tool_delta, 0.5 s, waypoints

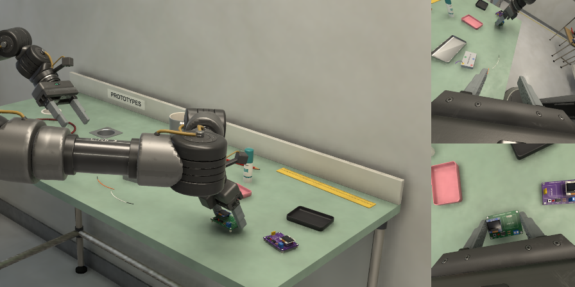R 55 733 1390, 34 89 31, 68 0 -73, 69. L -352 587 1628, 60 58 -54, -57 -16 -81, 66. Camera 763, 1 37 93, 100 -3 0

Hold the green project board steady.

R470451476518500467490 L539516628520510499500
